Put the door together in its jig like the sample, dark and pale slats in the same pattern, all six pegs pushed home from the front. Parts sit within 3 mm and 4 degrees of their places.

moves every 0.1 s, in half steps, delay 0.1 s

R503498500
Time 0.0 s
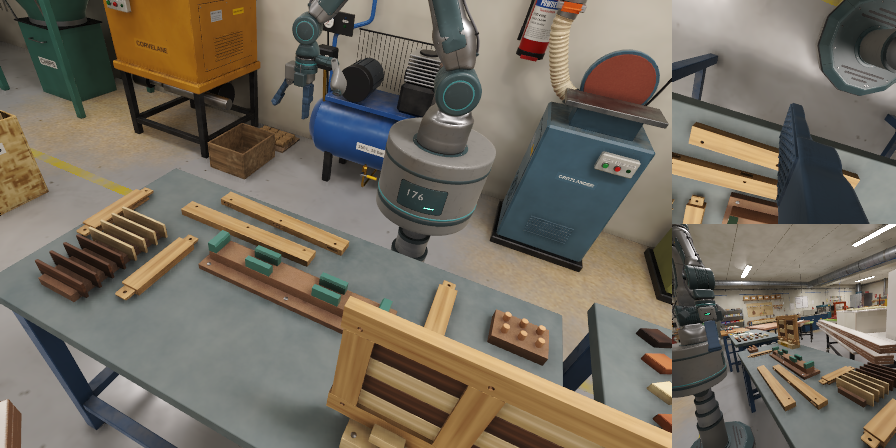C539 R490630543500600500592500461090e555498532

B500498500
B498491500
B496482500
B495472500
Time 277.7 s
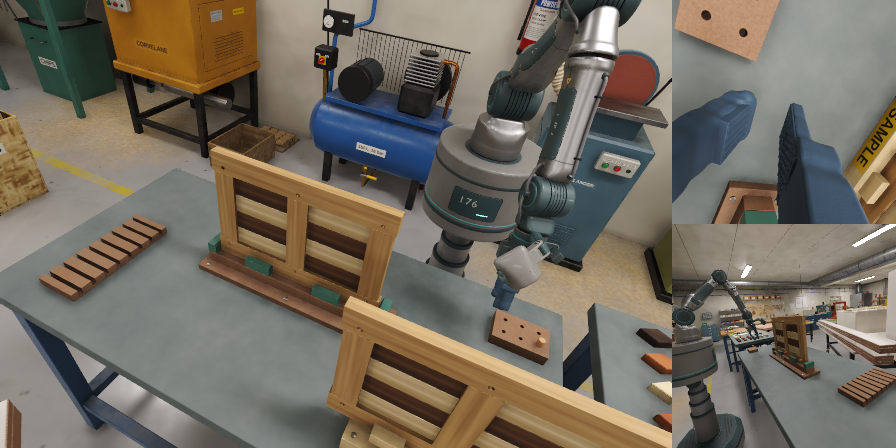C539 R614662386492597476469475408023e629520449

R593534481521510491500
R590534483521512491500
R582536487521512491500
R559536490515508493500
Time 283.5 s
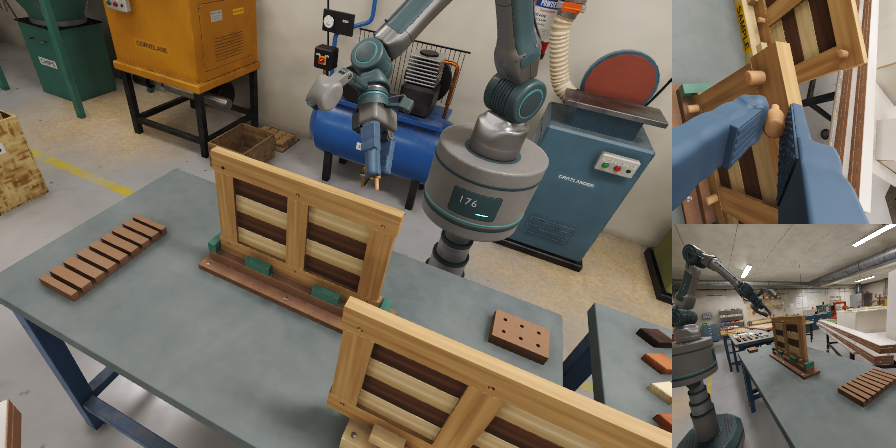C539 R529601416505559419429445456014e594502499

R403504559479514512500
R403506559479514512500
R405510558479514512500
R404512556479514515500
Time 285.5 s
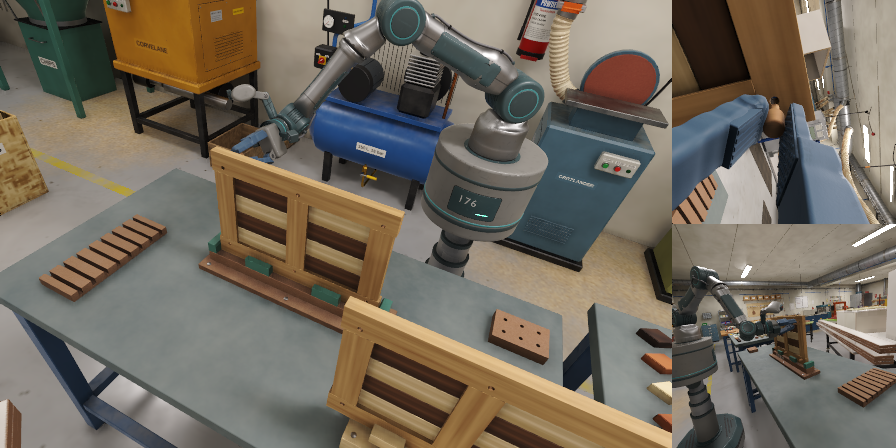C539 R456615449456496410457413525014e548548513

R501496494
R498496491500498500500
R498496491
R498496491
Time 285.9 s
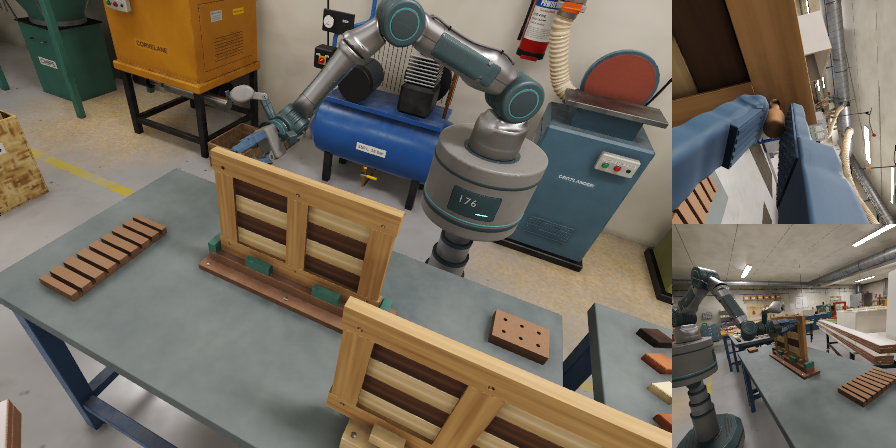C539 R455615447457496410457413525014e548548513

R498496491503500500500
R498494491504500499500
R498494491506502498500
R498494491
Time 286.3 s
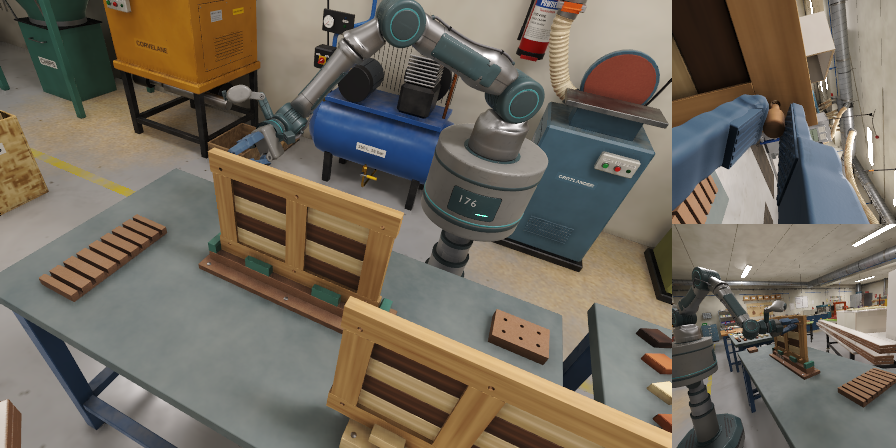C539 R454615445457499410456413522014e548548511

R498494491504500499500
R498494491504500499500
R498494491503500497500
R497494490503500497500
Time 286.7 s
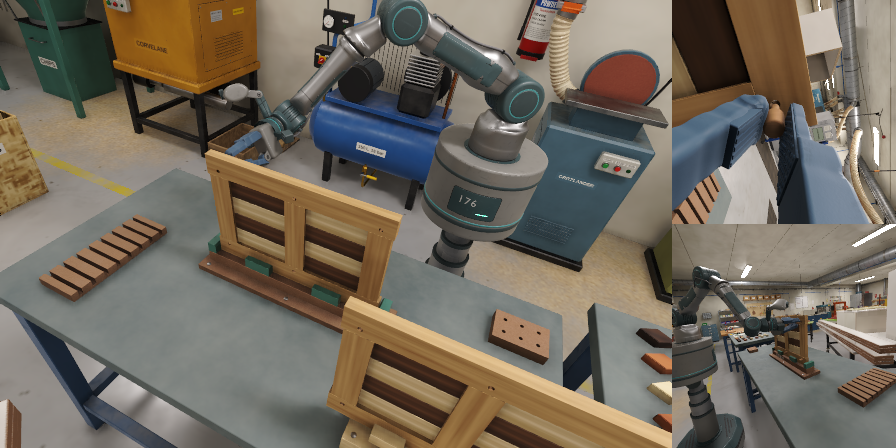C539 R453614443457502410455413520014e548547510

R497496490
R498496488
R498498488
R497496487
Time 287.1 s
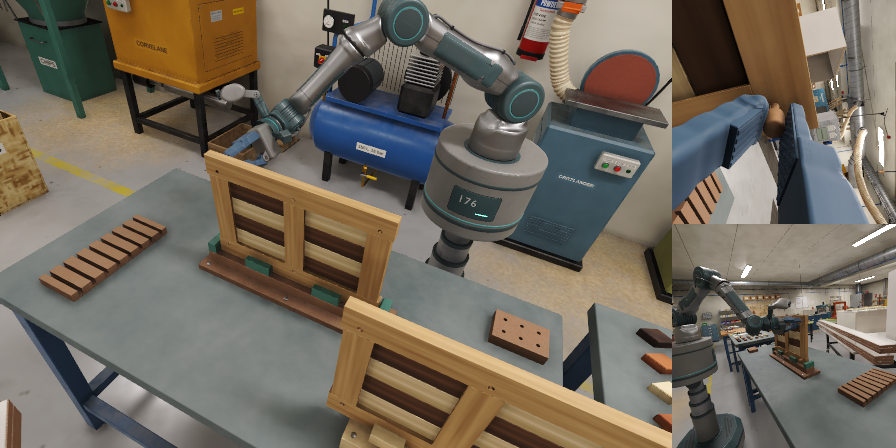C539 R452614441457503410454413519014e548547510

R495496488
R495498488
R497498487
R497496487
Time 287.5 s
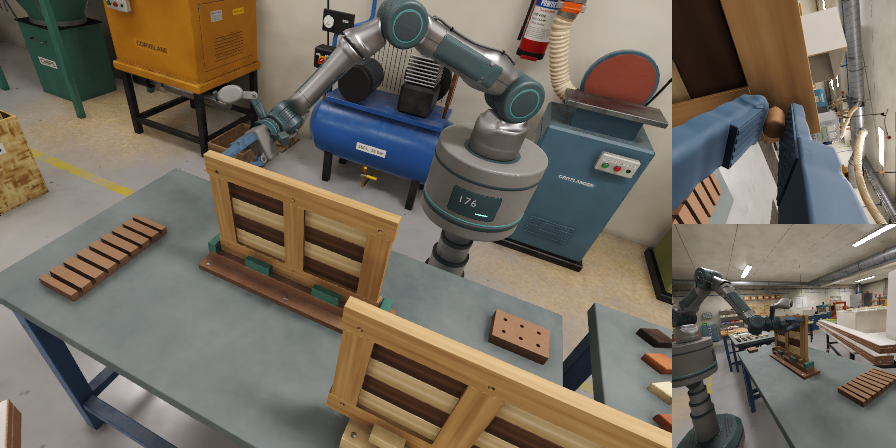C539 R451614439457503410454413519014e548548508

R497496487
R497496487500500500500
R497496487
R496498485
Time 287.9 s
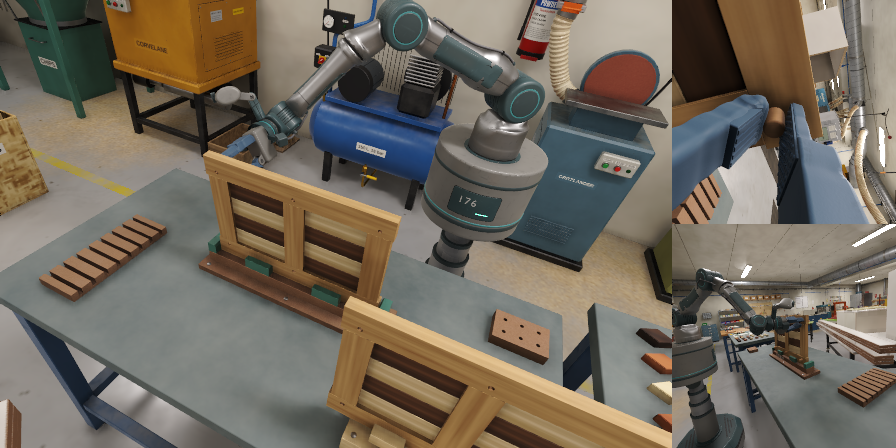C539 R450615437457504410454413518014e548549507

R494498484
R495498481
R493498482
hold
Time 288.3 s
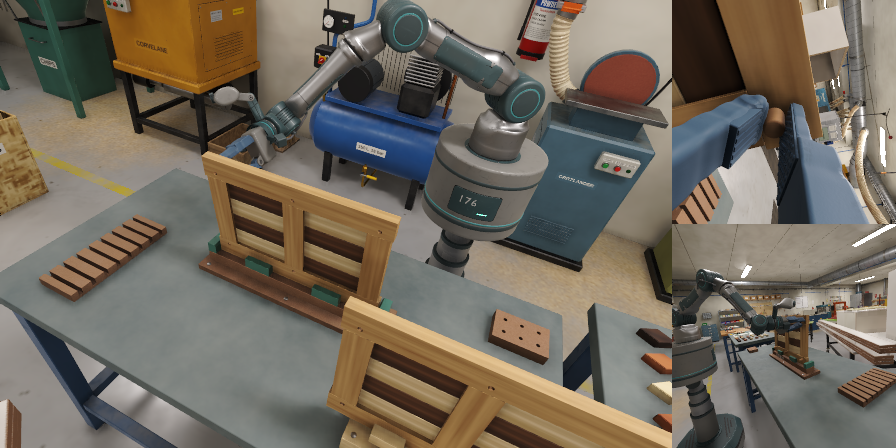C539 R450615436457504410454413518015e548550506

hold
hold
R503496500
R508496509
R511496517497500503500
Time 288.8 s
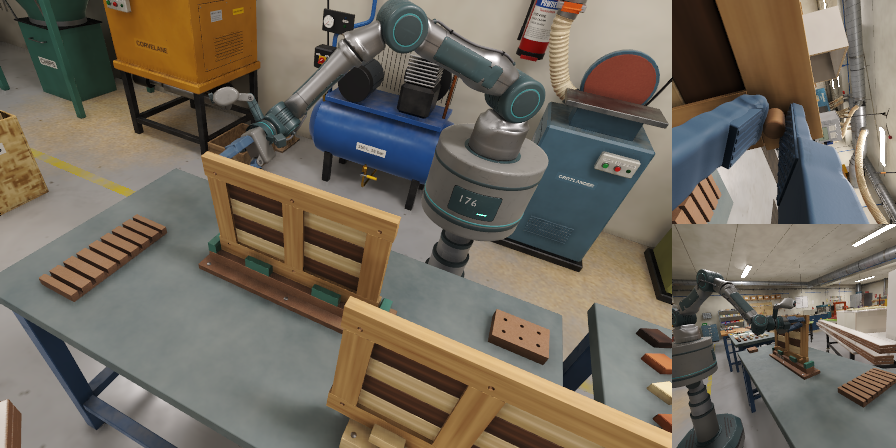C539 R450614437457504410454413519014e548549507

R512496521493500504500
R513496523491500505500
R513496523491500505510
R510496515494500502506
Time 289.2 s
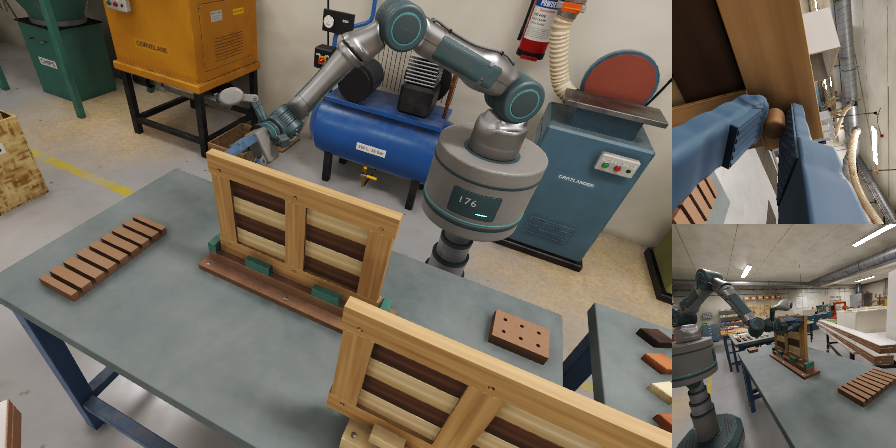C539 R451615440457499410456413522014e547550508

hold
hold
R504496502
R507496512
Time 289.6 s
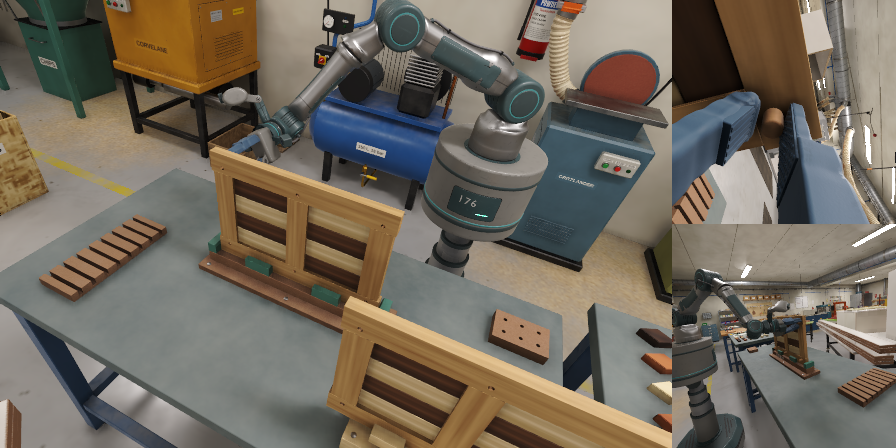C539 R452614441457496410457413525020e547550509

R513494525
R519494539
R524494545500498500540
R526490551
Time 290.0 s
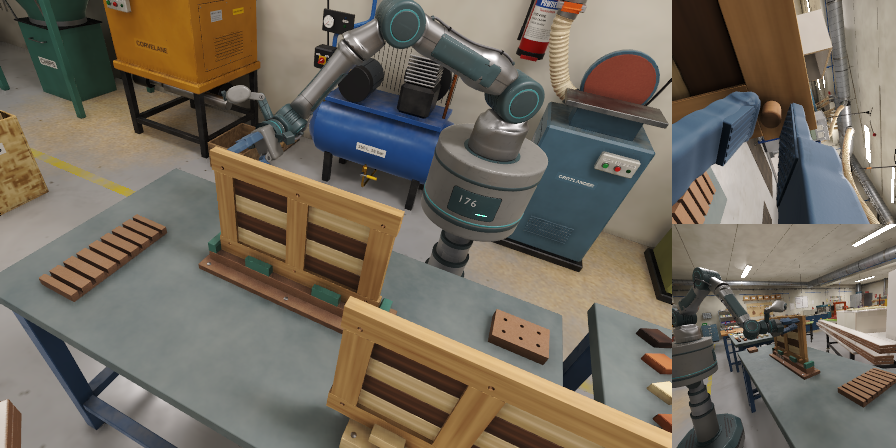C539 R455614447456496410457413525020e548547513

R529482557
R532474561
R535472564
R529476557
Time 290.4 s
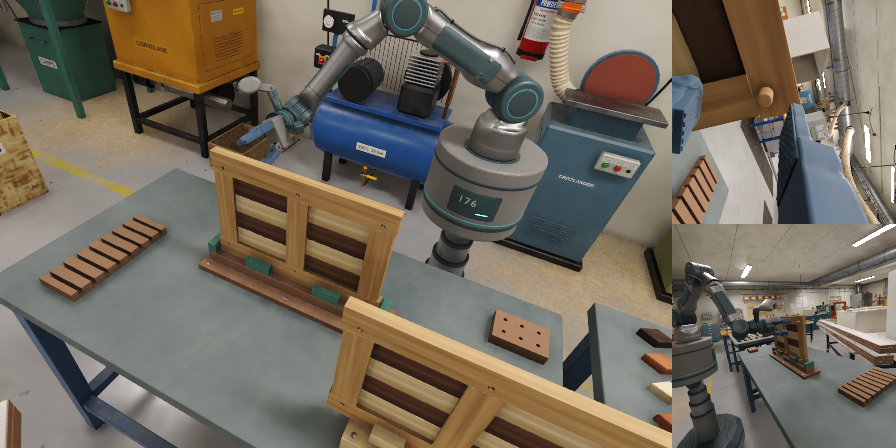C539 R460612458457496410456413524061e550542519

R523482541
R512490521
hold
hold
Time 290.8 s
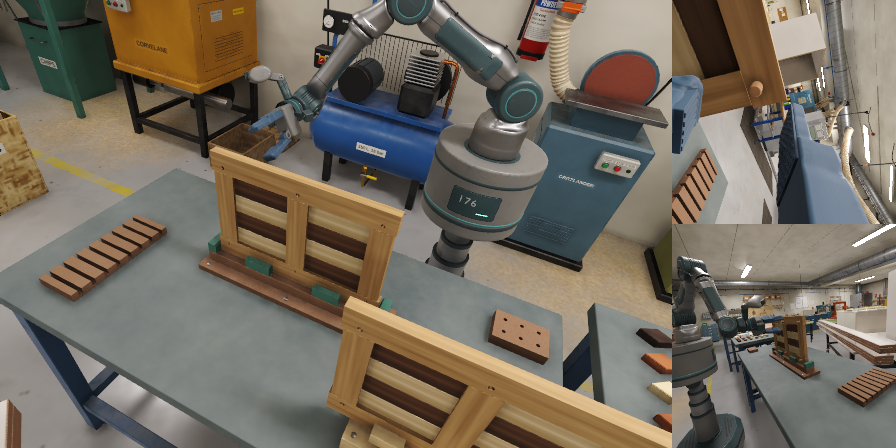C539 R464608467457497410456413524060e552538524

R503496500
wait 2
R506496501
hold
R506496501
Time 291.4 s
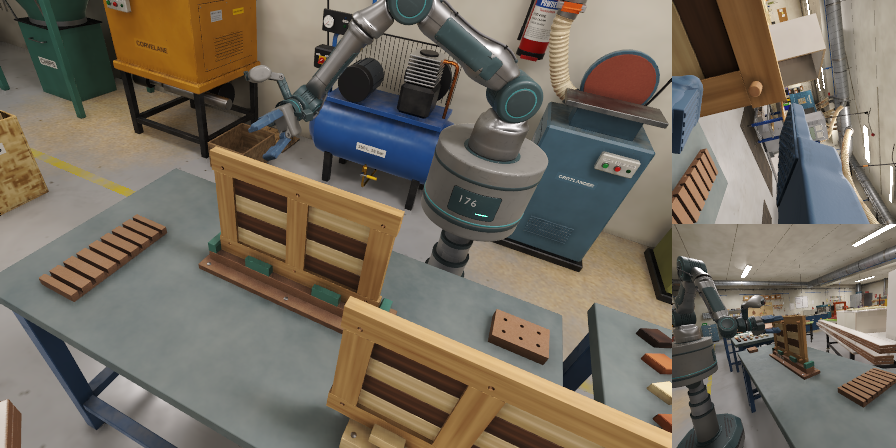C539 R464608467457496410456413524060e553538524

R506496501
hold
hold
hold
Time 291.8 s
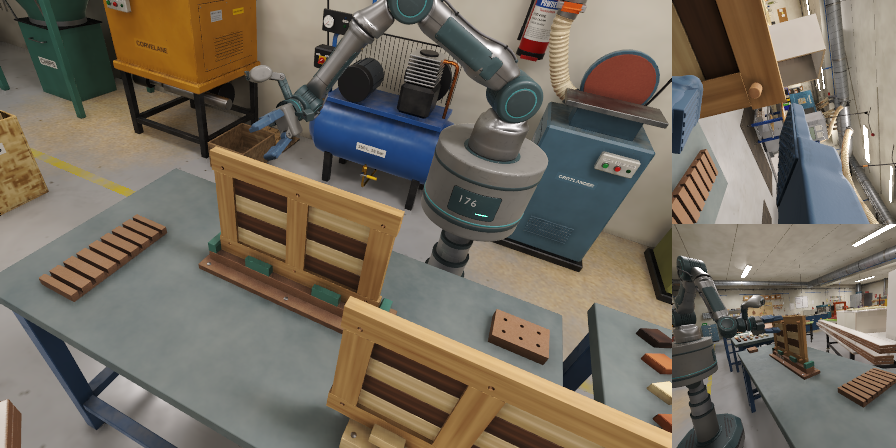C539 R465608467457496410456413524060e553537524

hold
hold
hold
hold
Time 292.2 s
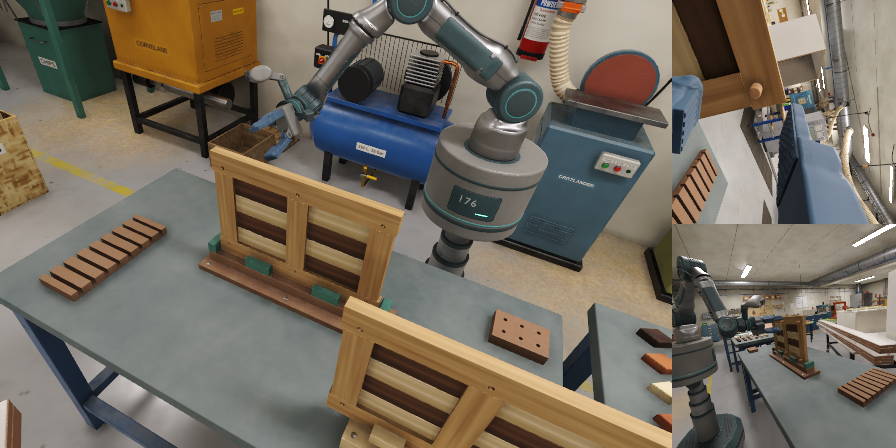C539 R465608467457496410456413524060e553537524

hold
hold
hold
hold
